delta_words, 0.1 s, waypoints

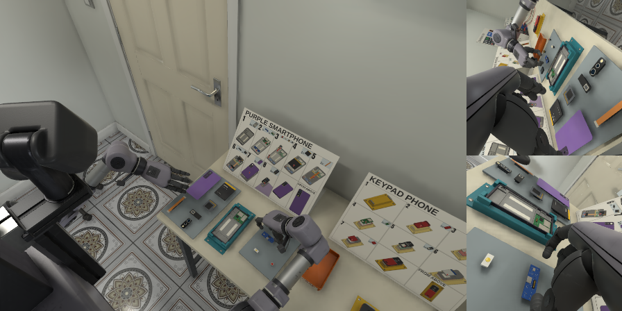R 138 983 451, -2 100 2, -63 -3 77, 33, tips 15 13 111, 24 80 112, 5 44 74, -11 40 66, -27 38 59. L -223 879 607, 37 82 43, -83 8 56, 96, tips 15 12 123, 26 -105 124, 5 -106 125, -16 -106 122, -40 -102 103. Base. Camera 1021, 0 76 64, 100 -1 0

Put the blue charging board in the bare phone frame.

R right 2 down 3 tipaway 0 close 1t500500500i500500500m500500499r500500500l500500499 L left 1 up 1 tipright 1t500500500i500500500m500500500 B500500500
